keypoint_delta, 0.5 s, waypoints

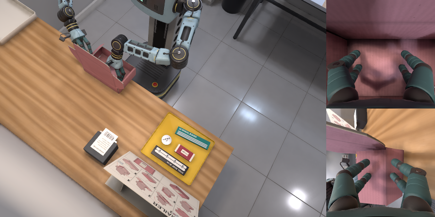R -307 1119 770, 45 51 -73, -45 84 31, 45, tips 18 -31 131, 19 30 131, -19 31 131, -19 -30 131. L -169 1190 684, -23 91 -33, -83 -1 56, 87, tips 19 52 131, 19 -52 131, -19 -53 131, -19 52 132. Base. Camera 1215, 9 92 38, 99 -10 0

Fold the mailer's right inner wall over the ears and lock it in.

R544496487450546492421527512t500499499i500499500m500500500r500499501 L502512498494497504502501500t500500500i500500500m500508502r500494500 B500500500
